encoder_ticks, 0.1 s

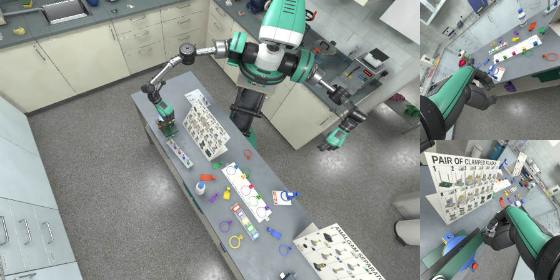R joints 89 65 -91 49 129 -86 -91, 494 -488 199, 0 0 -100, 30 95 0, 8, tips 15 30 124, 16 63 125, 6 44 74, -10 40 66, -21 39 59. L joints 30 72 -1 103 84 -83 -7, 468 401 321, 0 0 -100, -92 39 0, 18, tips 15 -31 124, 23 -64 125, 6 -63 125, -10 -40 66, -22 -39 59. Torso joints 337. Base. Camera 1100 -163 1214, -46 -3 -88, -26 96 10
3063,2792,1008,2610,3517,1069,1008,8,15,30,124,16,63,125,6,44,74,-10,40,66,-21,39,59,2393,2864,2034,3216,2999,1100,1963,18,15,-31,124,23,-64,125,6,-63,125,-10,-40,66,-22,-39,59,337,0,0,2048

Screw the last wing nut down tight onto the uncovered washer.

3094,2929,968,2835,3473,1295,1310,0,15,39,121,17,54,122,6,43,74,-10,40,65,-21,39,59,2387,2866,2038,3218,3001,1102,1964,18,15,-30,124,24,-64,125,6,-63,125,-10,-40,66,-21,-39,59,338,0,0,2048
